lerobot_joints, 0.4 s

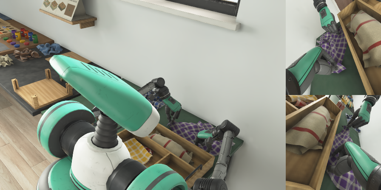R joints 67 7 -32 55 62 -83 -61, 630 -26 16, 2 0 -100, 10 99 0, 20, tips 15 22 124, 15 71 125, 7 44 74, -10 40 66, -21 40 60. L joints 72 23 -30 51 72 -86 -66, 663 194 54, 4 1 -100, -25 97 0, 0, tips 15 -38 126, 16 -52 126, 6 -45 63, -10 -43 56, -22 -42 51. Torso joints 182. Base. Camera -265 -458 888, 62 59 -52, 70 -71 5
{"right_j1.pos": 67.0, "right_j2.pos": 6.6, "right_j3.pos": -32.2, "right_j4.pos": 54.5, "right_j5.pos": 62.2, "right_j6.pos": -82.9, "right_j7.pos": -61.1, "right_grip.pos": 21, "right_thumb_x.pos": 15.0, "right_thumb_y.pos": 22.0, "right_thumb_z.pos": 123.9, "right_index_x.pos": 15.2, "right_index_y.pos": 71.3, "right_index_z.pos": 125.1, "right_middle_x.pos": 6.7, "right_middle_y.pos": 43.7, "right_middle_z.pos": 74.0, "right_ring_x.pos": -9.8, "right_ring_y.pos": 40.1, "right_ring_z.pos": 66.3, "right_little_x.pos": -21.5, "right_little_y.pos": 39.5, "right_little_z.pos": 59.6, "left_j1.pos": 72.0, "left_j2.pos": 22.7, "left_j3.pos": -30.5, "left_j4.pos": 51.4, "left_j5.pos": 71.7, "left_j6.pos": -86.3, "left_j7.pos": -66.5, "left_grip.pos": 0, "left_thumb_x.pos": 15.1, "left_thumb_y.pos": -38.2, "left_thumb_z.pos": 125.6, "left_index_x.pos": 16.5, "left_index_y.pos": -51.9, "left_index_z.pos": 125.7, "left_middle_x.pos": 6.1, "left_middle_y.pos": -44.8, "left_middle_z.pos": 63.1, "left_ring_x.pos": -10.2, "left_ring_y.pos": -43.1, "left_ring_z.pos": 56.0, "left_little_x.pos": -22.0, "left_little_y.pos": -41.9, "left_little_z.pos": 50.9, "t1.pos": 182.1, "forward.pos": 0.0, "left.pos": 0.0, "turn_left.pos": 0.0}

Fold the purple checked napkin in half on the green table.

{"right_j1.pos": 67.2, "right_j2.pos": 6.4, "right_j3.pos": -32.4, "right_j4.pos": 53.8, "right_j5.pos": 61.9, "right_j6.pos": -82.5, "right_j7.pos": -61.2, "right_grip.pos": 21, "right_thumb_x.pos": 15.2, "right_thumb_y.pos": 21.9, "right_thumb_z.pos": 123.9, "right_index_x.pos": 15.2, "right_index_y.pos": 71.4, "right_index_z.pos": 125.0, "right_middle_x.pos": 6.6, "right_middle_y.pos": 43.7, "right_middle_z.pos": 73.4, "right_ring_x.pos": -9.9, "right_ring_y.pos": 40.2, "right_ring_z.pos": 65.7, "right_little_x.pos": -21.4, "right_little_y.pos": 39.5, "right_little_z.pos": 59.7, "left_j1.pos": 72.0, "left_j2.pos": 22.7, "left_j3.pos": -30.5, "left_j4.pos": 51.3, "left_j5.pos": 71.7, "left_j6.pos": -86.3, "left_j7.pos": -66.5, "left_grip.pos": 0, "left_thumb_x.pos": 17.0, "left_thumb_y.pos": -59.1, "left_thumb_z.pos": 117.8, "left_index_x.pos": 20.3, "left_index_y.pos": -33.6, "left_index_z.pos": 118.0, "left_middle_x.pos": 6.1, "left_middle_y.pos": -44.9, "left_middle_z.pos": 63.1, "left_ring_x.pos": -10.6, "left_ring_y.pos": -42.6, "left_ring_z.pos": 55.6, "left_little_x.pos": -21.3, "left_little_y.pos": -41.0, "left_little_z.pos": 51.6, "t1.pos": 182.1, "forward.pos": 0.0, "left.pos": -0.2, "turn_left.pos": 0.0}
